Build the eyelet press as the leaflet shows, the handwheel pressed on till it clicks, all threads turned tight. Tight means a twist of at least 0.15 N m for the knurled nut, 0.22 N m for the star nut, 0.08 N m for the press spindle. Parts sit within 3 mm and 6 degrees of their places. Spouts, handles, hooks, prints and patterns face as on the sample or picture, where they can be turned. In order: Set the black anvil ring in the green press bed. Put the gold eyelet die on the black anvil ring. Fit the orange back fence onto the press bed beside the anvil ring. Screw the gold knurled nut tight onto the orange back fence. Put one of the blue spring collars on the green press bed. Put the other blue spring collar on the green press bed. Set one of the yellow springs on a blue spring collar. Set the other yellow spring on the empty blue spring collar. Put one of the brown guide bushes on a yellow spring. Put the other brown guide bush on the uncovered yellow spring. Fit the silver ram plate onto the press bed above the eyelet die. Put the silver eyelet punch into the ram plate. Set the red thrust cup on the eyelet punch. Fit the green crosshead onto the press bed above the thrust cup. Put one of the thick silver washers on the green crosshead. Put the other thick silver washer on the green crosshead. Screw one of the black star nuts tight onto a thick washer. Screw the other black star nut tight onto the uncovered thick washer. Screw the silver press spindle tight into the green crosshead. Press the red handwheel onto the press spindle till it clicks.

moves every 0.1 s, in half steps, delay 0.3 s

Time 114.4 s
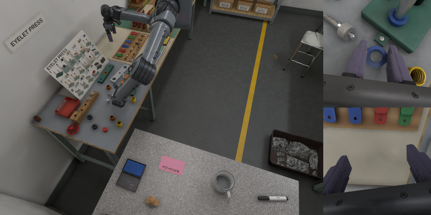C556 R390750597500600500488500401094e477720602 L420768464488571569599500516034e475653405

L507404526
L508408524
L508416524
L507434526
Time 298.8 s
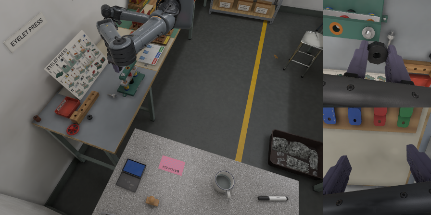C556 R391750596500600500488500401094e478720601 L423726480500600499462499408031e449636417

hold
hold
hold
L500504500
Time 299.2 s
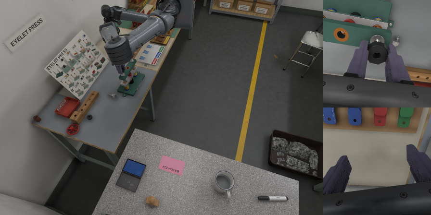C556 R391750596500600500488500401094e478720601 L425731483500600500465500406031e447638418

L500508500
L500510500
L498510499501500503500
L499510497
L501508498500500500500
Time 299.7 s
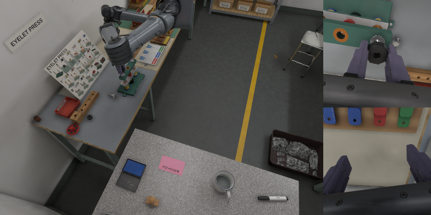C556 R391750596500600500488500401094e478720601 L425732483500600500465500406031e447638419

L503512499
L502500501
hold
hold
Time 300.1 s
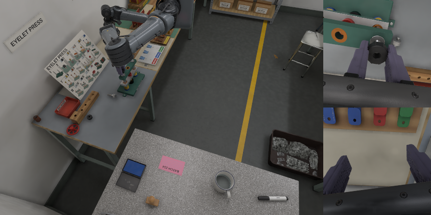C556 R391750596500600500488500401094e478719601 L424733483499600500465500406030e447639418

hold
hold
hold
L501502498
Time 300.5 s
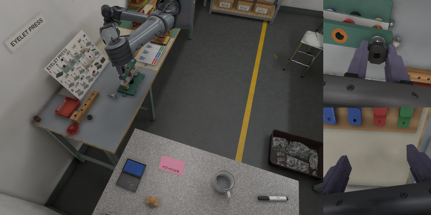C556 R391750596500600500488500401094e478720601 L425733483500600500465500406030e447639418

L501504498
hold
L501506498
hold
L500506500
L503504499
hold
L501506496
hold
L501506498
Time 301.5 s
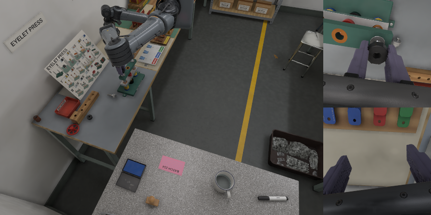C556 R391750596500600500488500401094e478720601 L425733483499600500465500406030e448639418

L499504497
hold
L498506499
L499506502
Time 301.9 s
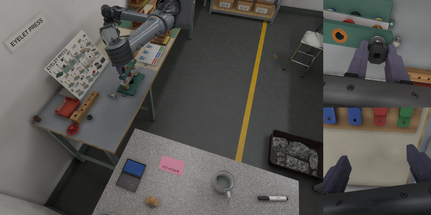C556 R391750596500600500488500401094e478720601 L425733483500600500465500406030e448639418

L501504503
hold
L502504505
L505506504
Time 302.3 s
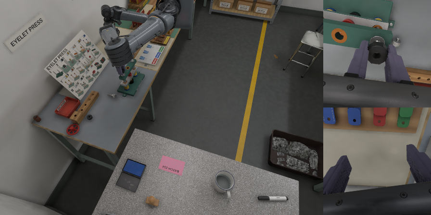C556 R391750596500600500488500401094e478720601 L425733482500600500465500406030e447639418

hold
L506506500
L507506498
hold
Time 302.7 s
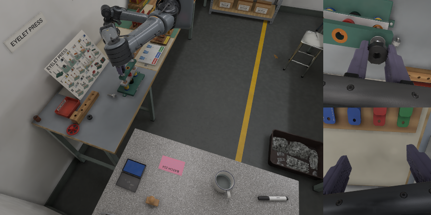C556 R391750596500600500488500401094e478720601 L425733483499600500465499406030e447639419

L506506496
L505506493
hold
L500502500
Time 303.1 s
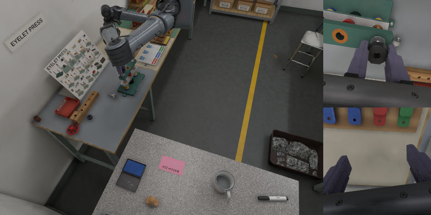C556 R391750596500600500488500401094e478720601 L425733483499600500465500406030e448639418

L500502500
L500504500
L500506500
L500508500
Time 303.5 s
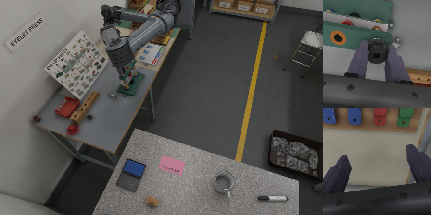C556 R391750596500600500488500401094e478720601 L425734482500600500465500406030e448640418

L500508500
L502508501500500500500
L500508500
L500510500
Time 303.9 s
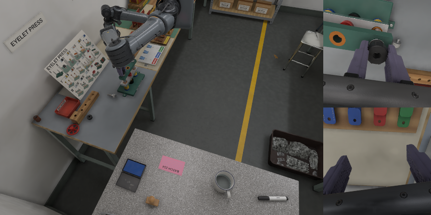C556 R391750596500600500488500401094e478720601 L425736482499600500465500406030e448640418

L500512500
L502510501
hold
L502508501
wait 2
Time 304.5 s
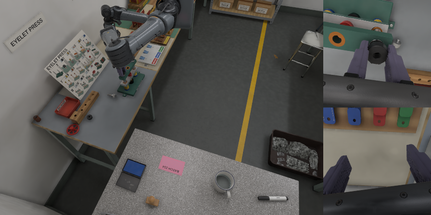C556 R391750596500600500488500401094e478720601 L425736482499600500465500406030e448640418

L502500501
hold
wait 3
L502500501500546500504
L502500501500594500500
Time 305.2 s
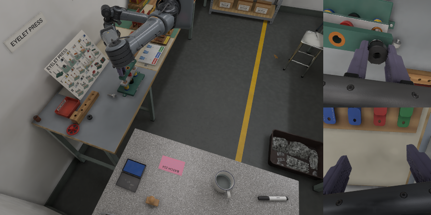C556 R391750596500600500488500401094e478720601 L425736482499600500465500406030e448640418

L502500501500608500500e499494502
L501500503498610499500
L501500503497612501500
L501502503499610502500
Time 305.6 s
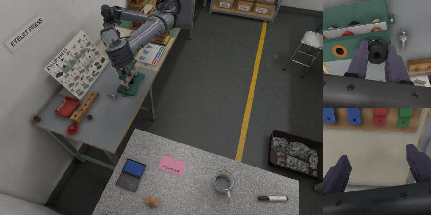C556 R391750596500600500488500401094e478720601 L425736482499600501421500439030e448640418

L501502503499610502500e497490503
L501502503499610502500
L503502503499612502500
L504502501499612502500
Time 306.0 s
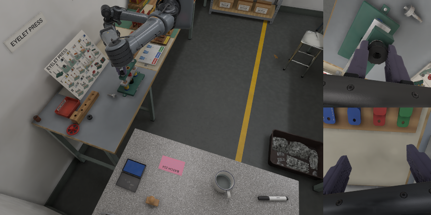C556 R391750596500600500488500401094e478720601 L425736482500600500402500518030e448639418

L504502501499610502500
L504502501499610502500e496490505
L504502501499612502500
R502502501 L504502501499612502500
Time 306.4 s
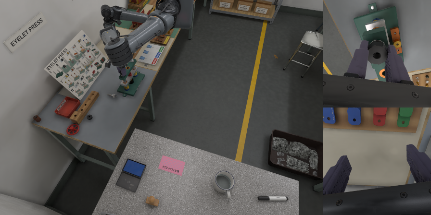C556 R391750596500600500488500401094e478720601 L425736482500600500447499585030e447639418

L504502501499610502500
L504502500497610501500
L504502500497610501500e497494503
L504502500497610501500
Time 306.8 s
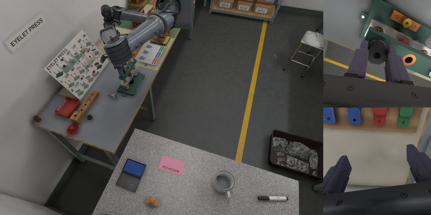C556 R391750596500600500488500401094e478719602 L425736482499600501528500596030e447638419

L504502500497610501500
L503502499497612501500e497494501
L503502499499610502500
L503502499499610502500e496490505
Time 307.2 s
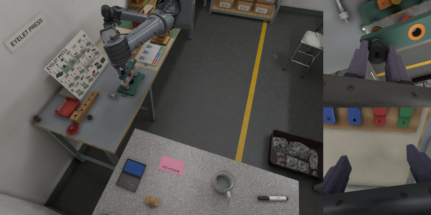C556 R391750596500600500488500401094e478720601 L425736482500600501590500544030e447637419

L503502499499610502500
L503502499499606502511
L503502499499576502500
L501502498499536502500
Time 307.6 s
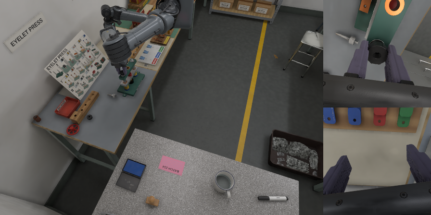C556 R391750596500600500488500401094e478719602 L425736482500600501593500462030e446635420

L501502498499474502500
L500500500501420503500
L499500502501398503500e503500499
L500500500500394500500
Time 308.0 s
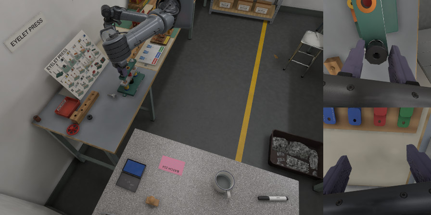C556 R391750596500600500488500401094e478719602 L425737482500600500581500441041e446636419

L497500501500394500500
L497500501500394500500
L498500499500394500500e497502501
L500500500502394501500
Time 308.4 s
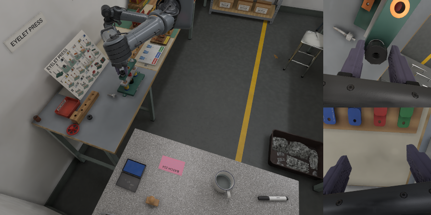C556 R391750596500600500488500401094e478720601 L425737482499600500599501516041e446637419

L500500500502394501500
L502502501503394499500e502502501
L500500500500394500500
L500498500500394500500
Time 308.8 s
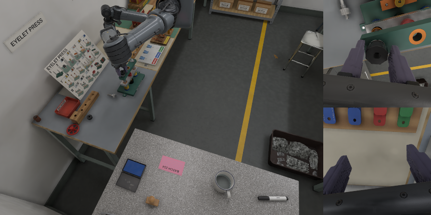C556 R391750596500600500488500401094e478719602 L425737482499600500556500583041e447638419

L500500500502394501500
L500500500500394500500e501502496
L500500500501394498500
L497500501501394498500
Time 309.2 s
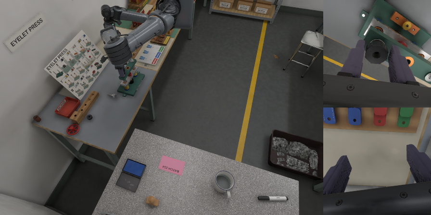C556 R391750596500600500488500401094e478720601 L425737482499600500478499598041e447639419

L500500500500392500500e501502498
L502500501500394500500
L500500500502394501500
L500500500502394501500e502500501
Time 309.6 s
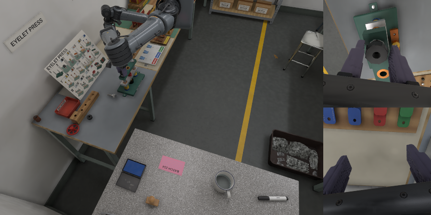C556 R391750596500600500488500401094e478720601 L425737482499600500414499551041e447639419

L500500500500394500500
L500500500501400498484
L500500500501426498500
L501500498500458500500
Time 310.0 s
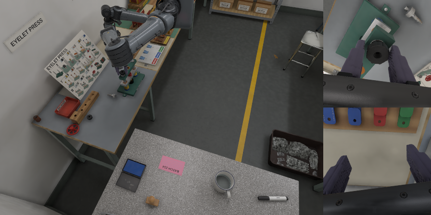C556 R391750596500600500488500401094e478719601 L425736482499600500404499473041e447640418

L500500500500482500500
hold
hold
hold
